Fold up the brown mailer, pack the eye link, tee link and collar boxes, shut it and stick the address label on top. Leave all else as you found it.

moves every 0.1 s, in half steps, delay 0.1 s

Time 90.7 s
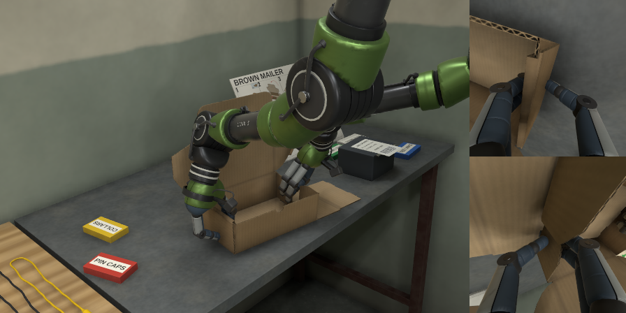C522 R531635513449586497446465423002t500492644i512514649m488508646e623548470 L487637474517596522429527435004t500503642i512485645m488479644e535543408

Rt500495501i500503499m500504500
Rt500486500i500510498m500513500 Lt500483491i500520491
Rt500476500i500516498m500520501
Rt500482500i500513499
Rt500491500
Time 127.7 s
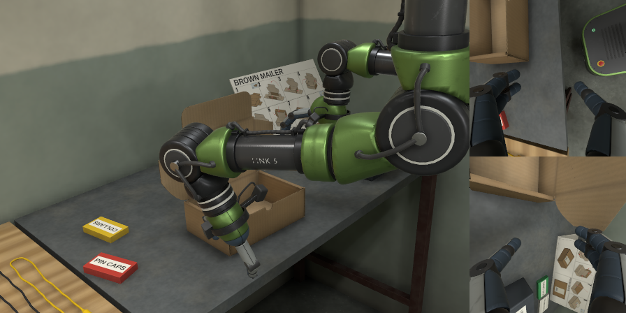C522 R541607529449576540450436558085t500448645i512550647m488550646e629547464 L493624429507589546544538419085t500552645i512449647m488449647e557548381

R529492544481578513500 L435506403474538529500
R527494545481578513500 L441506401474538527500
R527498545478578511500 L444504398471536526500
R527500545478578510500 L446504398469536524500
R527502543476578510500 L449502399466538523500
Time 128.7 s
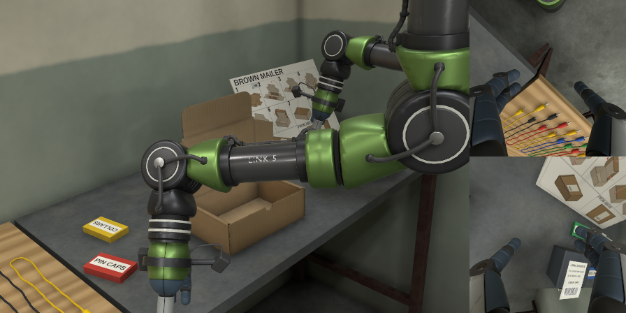C522 R552608547491588547544461581085t500448645i512550647m488550646e621548470 L472626391492599508489507401085t500552645i512449647m488449647e559548382

R516504523481550507500
R509502510491526504500
hold
R501500498500502500500
hold
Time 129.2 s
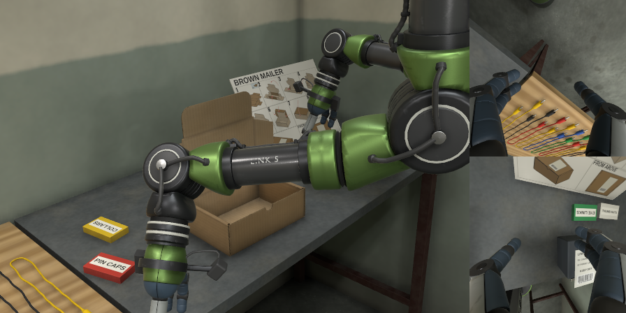C522 R554609550498591541563469571085t500448645i512550647m488550646e619548472 L471626390490599506487505401085t500552645i512449647m488449647e559548382

hold
R507502511490524502500
R511504522479550507500
R514504532472570511500
R512504532470574511500
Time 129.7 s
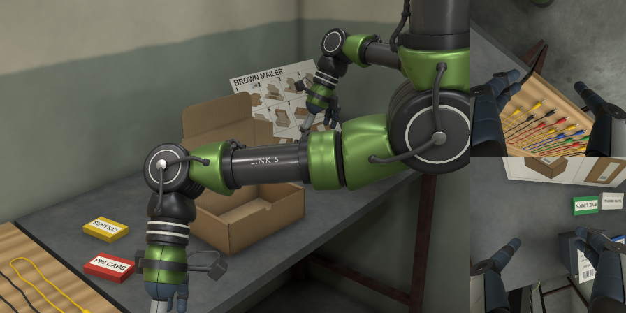C522 R555610554505595529582479554085t500448645i512550647m488550646e617548475 L471626390490599506487505401085t500552645i512449647m488449647e559548382

R510502533468574512500
R508500533468574512500
R507498535468574512500
R503498536468574512500
R499496539468574512500
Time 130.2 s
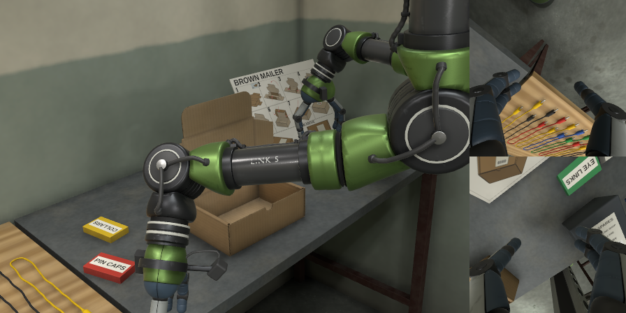C522 R556611561505600502600495506085t500448645i512550647m488550646e613547484 L471626390490599506487505401085t500552645i512449647m488449647e559548382

R498492544468574514500
R497490548468574514500
R495488548471570515500
R496490536480550511500
hold
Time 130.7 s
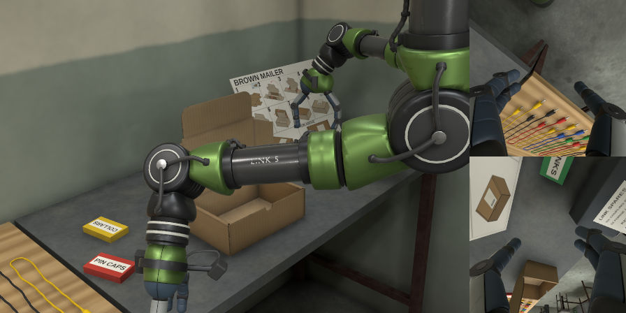C522 R555609569493598482592500461085t500448645i512550647m488550646e610545494 L471626390490599506487505401085t500552645i512449647m488449647e559548382

R501498504
hold
R501498498
hold
hold
hold
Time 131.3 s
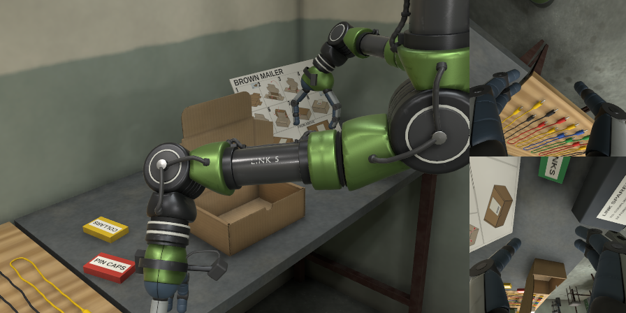C522 R555609570491598481591500458085t500448645i512550647m488550646e610545494 L471626390490599506487505401085t500552645i512449647m488449647e559548382

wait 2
R501492498 L501494498
R501480498e499482502 L501482498e498482500
R501464498e499464502 L501466498e498466500
R500456500e499452502 L501456498e496452501
R501460498e499458502 L502462500e498458500
L502476500
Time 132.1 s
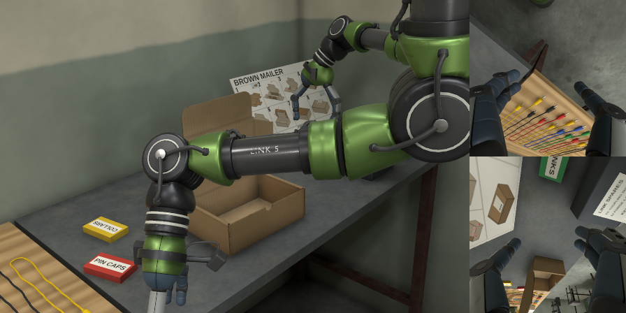C522 R555603570491598481591500458085t500448645i512550647m488550646e610538494 L471620390490599506487505401085t500552645i512449647m488449647e560541382

R501490498
hold
hold
hold
B501500499
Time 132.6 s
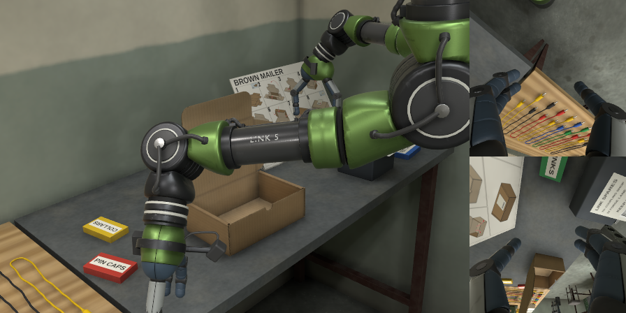C522 R555601570491598481591500458085t500448645i512550647m488550646e610537494 L471618390490599506487505401085t500552645i512449647m488449647e560540382

B507503491
B518508475
B531513457
B542516443
B550519434
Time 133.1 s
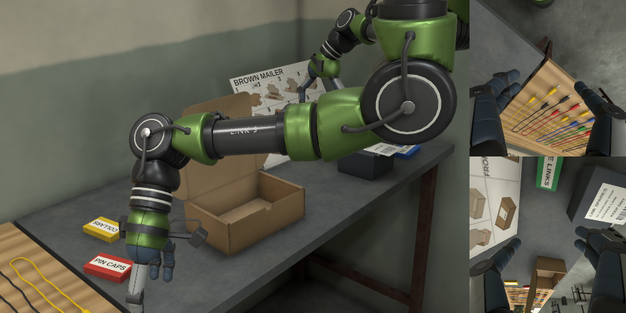C522 R562601578489598483584500446085t500448645i512550647m488550646e607537496 L456618411491599508474505403085t500552645i512449647m488449647e545540390

B553520430
B551519432
R504498499 B545517438
B536514450
B524509466
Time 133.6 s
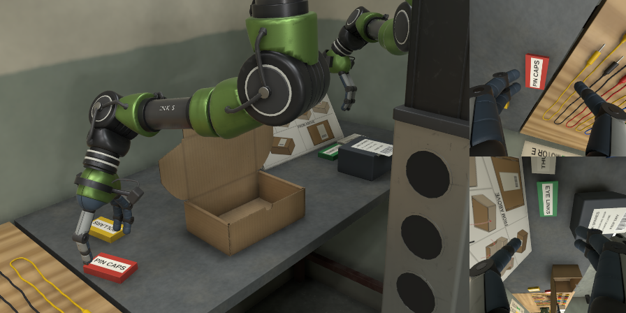C522 R573601592486598485572500430085t500448645i512550647m488550646e600537501 L434619450493599509455505411085t500552645i512449647m488449647e516540412

B511504484
hold
hold
hold
hold
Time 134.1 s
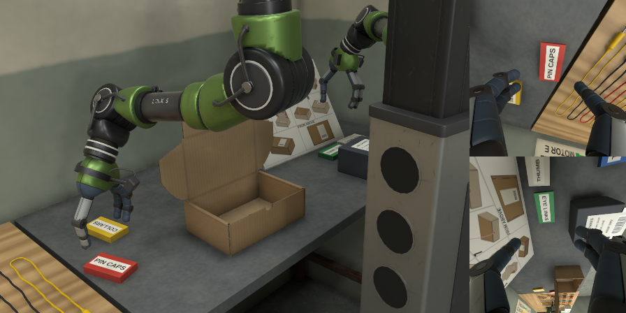C522 R576601592485598486570500428085t500448645i512550647m488550646e600537502 L434618454493599510453505412085t500552645i512449647m488449647e514540415

hold
hold
hold
hold
hold
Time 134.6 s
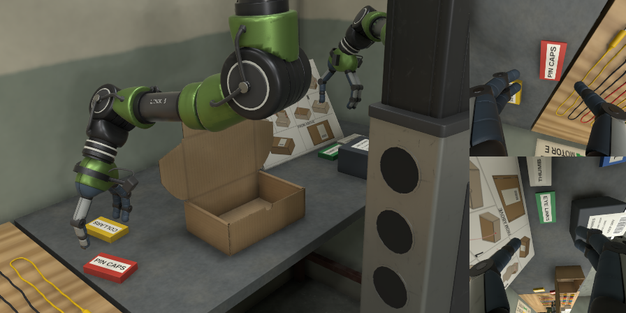C522 R575601593485598485570500428085t500448645i512550647m488550646e600537502 L433618455493599509453505412085t500552645i512449647m488449647e513540416

hold
L500500498
hold
R498516500 L500504498
R498550500 L501512496
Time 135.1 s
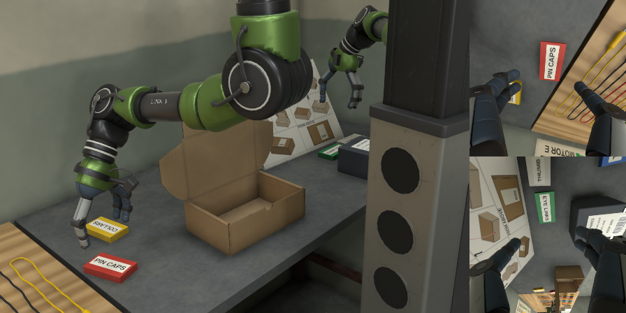C522 R575602593485598486570500428085t500448645i512550647m488550646e600537503 L433618455493599509453505412085t500552645i512449647m488449647e513540416

R496584499 L501520494
R494604501499500502500 L501526494
R494602499 L499528494
R499590496500500500500 L499528494
R502566493 L499524494
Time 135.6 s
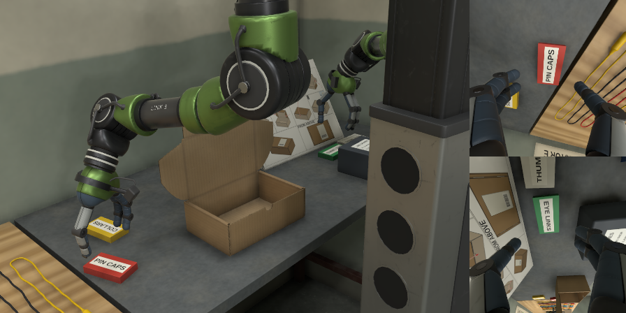C522 R574621593484598484570500429085t500448645i512550647m488550646e599535509 L433624454493599509453505412085t500552645i512449647m488449647e512540417

R502536493
hold
R501500498502500500500
L501500498
hold
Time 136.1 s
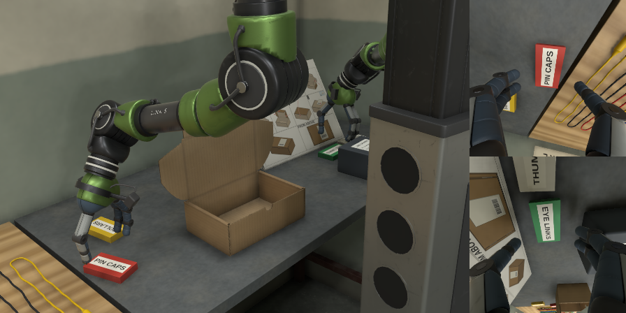C522 R575626593485598485570500429085t500448645i512550647m488550646e599535510 L433626453493599509453505412085t500552645i512449647m488449647e512540417

hold
L500500500
R500500500
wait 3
R500526498t500504500i500497500m500496500 L501528498t500496500i500503500m500503500
R498554499t500505500i500495500m500495500 L501554498t500495500i500505500m500505500
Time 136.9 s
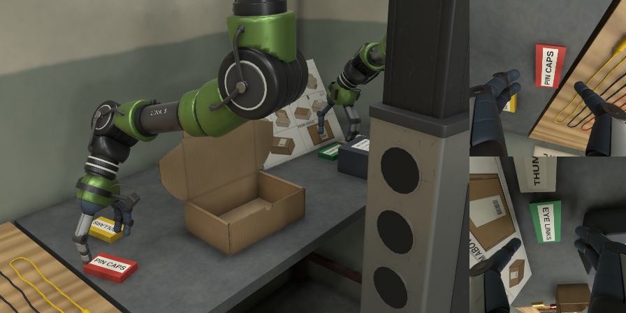C522 R575626593485598485570500429085t500448645i512550647m488550646e599534511 L433626454493599509453505412085t500552645i512449647m488449647e511540417

R498570499t500505500m500495500 L503570497t500495500m500505500
R498562500t500505500i500495500m500495500 L502564500t500495500i500505500m500505500
R500540500t500505500i500495500m500495500 L502542500t500495500i500505500m500505500
R501518498t500505500i500495500m500495500 Lt500495500i500505500m500505500
Rt500505500i500495500m500495500 Lt500495500i500505500m500505500
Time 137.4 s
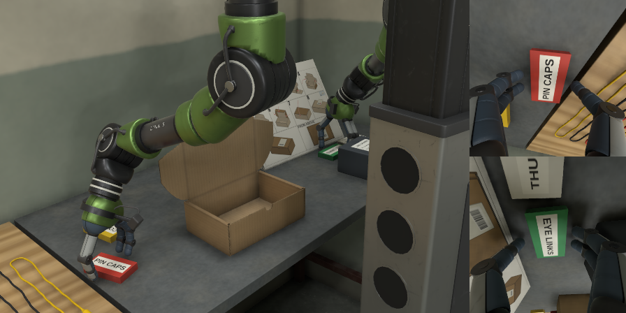C522 R574639593485598485570500429070t500456645i512543647m488543646e599530521 L433638454493599509453505412071t500544645i512456647m488456647e507540420

Rt500505500i500495500m500495500 Lt500495500i500505500m500505500
Rt500505500i500495500m500495500 Lt500495500i500505500m500505500
Rt500505500i500495500m500495500 Lt500495500i500505500m500505500
Rt500505500i500495500m500495500 Lt500495500i500505500m500505500
Rt500505500i500495500m500495500 Lt500495500i500505500m500505500
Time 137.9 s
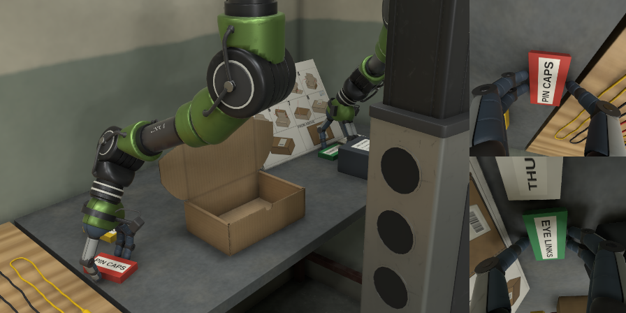C522 R574639593485598485570500429057t500463645i512539646m488536646e599530521 L434638453493599509453505412057t500537645i512463647m488463647e507540420

Rt500505500i500495500m500500501 Lt500495500i500505500m500505500
Rt500501500i500495500m500501500 Lt500499500i500501500m500501500
Rt500499500i500495500 Lt500497499i500502499m500502499
Rt500502500i500499500m500497500 Lt500493499i500505499m500505499
Rt500507499i500497500m500495499 Lt500491498i500507499m500507499
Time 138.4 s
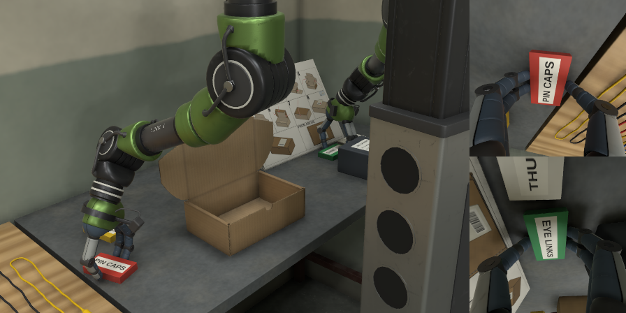C522 R574639593485598485570500429053t500465646i512535647m488535647e599530521 L434638453493599509453505412051t500534645i512466646m488466646e507540420

Rt500510498i500495499m500493499
Rt500510498i500494499m500493499 Lt500491498i500507499m500507499
R500496498i500492499m500492499 L500496498
R500480498 L500480498t500492499m500508499
R500458498 L500458498i500508499
R501434498i500493499 L500436498
R501424498 L501428498
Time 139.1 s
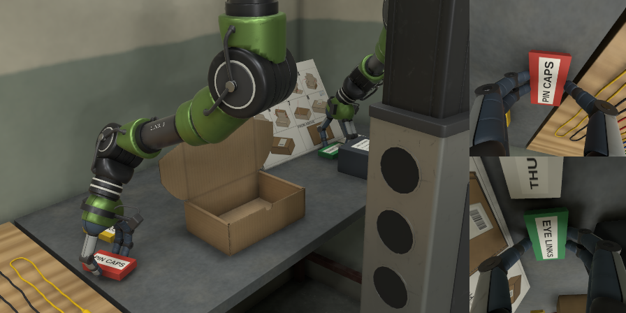C522 R574633593485598485570500429050t500467645i512535646m488535647e599533515 L433633454493599509453505412050t500533645i512466646m488466646e510540418

R501440498 L501444498
R501466498 L501470498
hold
hold
hold
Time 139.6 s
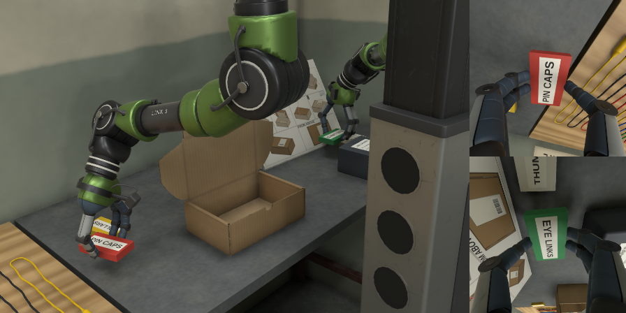C522 R574626593485598485570500429050t500467645i512535646m488535647e599535510 L434626453493599509453505412050t500534645i512466646m488466646e512540417

hold
hold
hold
hold
hold
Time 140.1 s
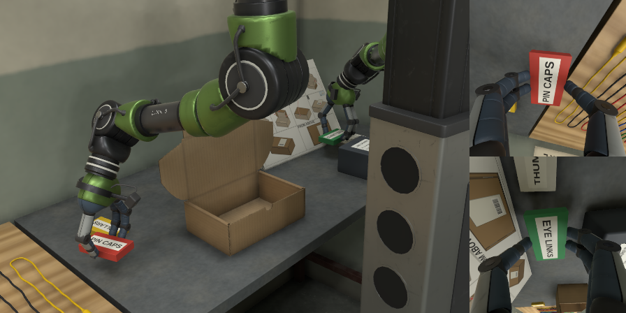C522 R575626593485598485570500429050t500467645i512535646m488535647e599535510 L433626453493599509453505412050t500534645i512466646m488466646e512540417

R473472476509476494500 L528502504502480500500
R446448454516452488500 L556506509504460499500
R428428431523434484500 L579508510504444499500
R430424424524430482500 L580510505504440501500
R437426419524430482500 L578512500504440501500
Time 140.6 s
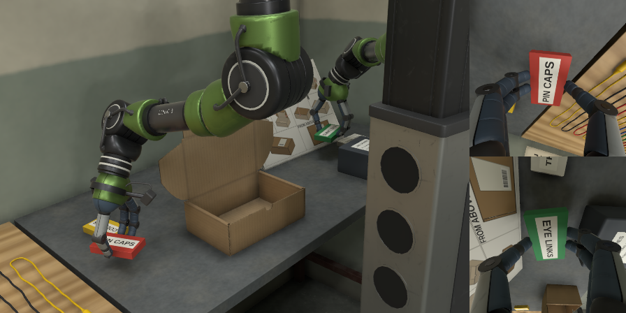C522 R565617584497600494589500454050t500467645i512535646m488535647e597538497 L444627455490599509478507403050t500534645i512466646m488466646e514540414

R443428419524430482500 L577512496502440501500
R450432422524430482500 L578512491502438501500
R456434422524430480500 L580510489500438500500
R461436423526430479500 L581510487500440500500
R463436425526430479500 L586510483500440498500
